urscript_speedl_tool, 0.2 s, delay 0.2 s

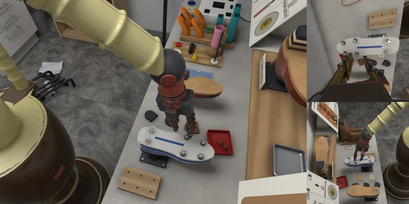R 90 620 346, 22 97 0, -92 21 34, 37. Camera 854, -1 81 59, 100 1 0

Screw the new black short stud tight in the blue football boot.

speedl(in_tool([0.014, 0.033, -0.094, 0.63, -0.24, 0.01]), a=5)
rq_move(140)
